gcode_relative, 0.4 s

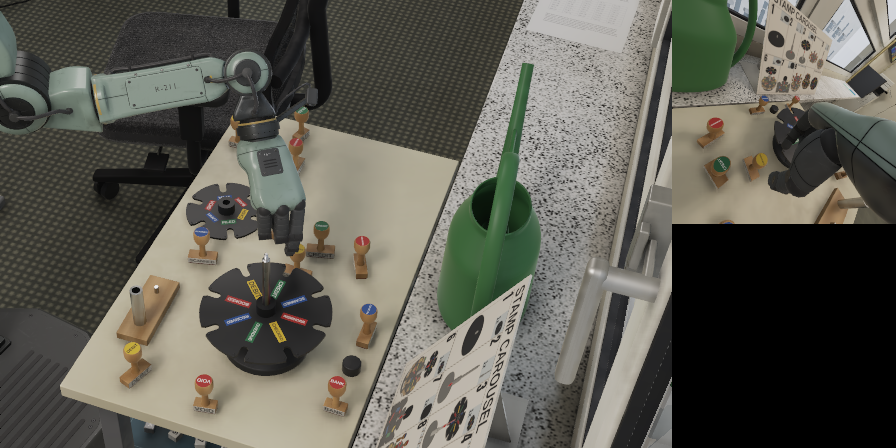R 565 209 839, 2 0 -100, 72 -70 1, 27, tips 19 24 149, 19 88 150, 8 52 90, -13 49 79. Camera 1156 -827 2032, -31 64 -70, 88 47 4

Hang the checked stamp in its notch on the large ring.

G91 G1 X13.7 Y13.8 Z-11.7 A0.0 B0.8 C-0.6 S26.3
